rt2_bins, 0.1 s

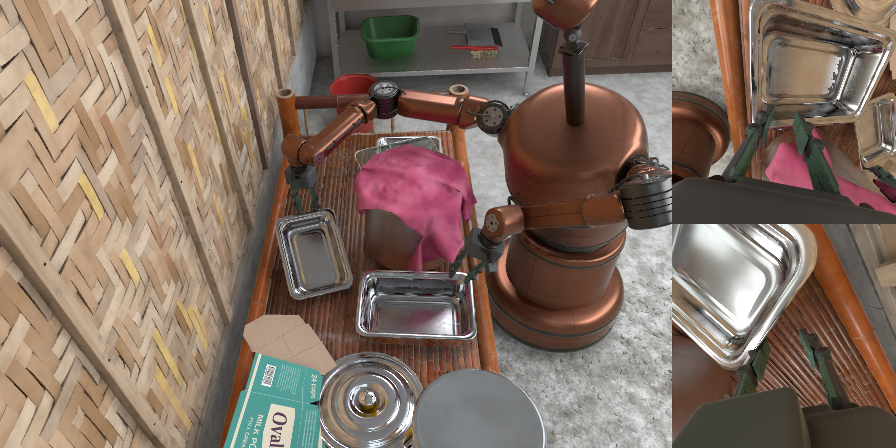R 695 -622 118, -1 3 -100, 39 -92 -3, 54. L 588 -19 178, 15 -31 -94, 53 -78 34, 36. Camera 1479 614 1468, -42 -58 -70, -75 65 -8

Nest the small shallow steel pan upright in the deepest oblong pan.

0 129 128 130 129 125 114 160 137 115 139 131 126 114 182
